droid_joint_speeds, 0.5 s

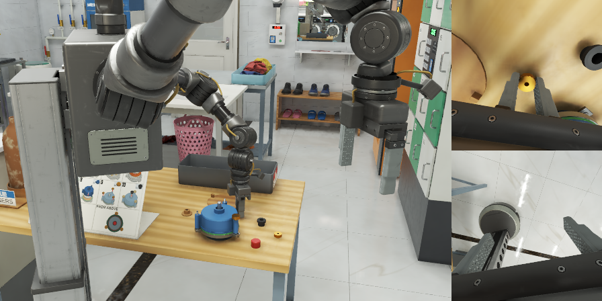R joints -19 131 19 113 -69 33 132, 416 -478 505, 0 0 -100, 0 -100 0, 110. L joints 66 38 -113 82 -49 -14 -49, 467 337 20, 0 0 -100, -2 -100 0, 24. Torso joints 894. Base. Camera 30 -1045 765, 25 91 -33, 96 -26 1

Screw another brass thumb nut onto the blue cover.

[0.00, 0.00, 0.00, 0.00, 0.00, 0.00, 0.00, 0.00, 0.01, 0.16, 0.37, 0.29, -0.39, -0.12, 1.85, 1.00, -0.001, 0.000, 0.000, 0.000]
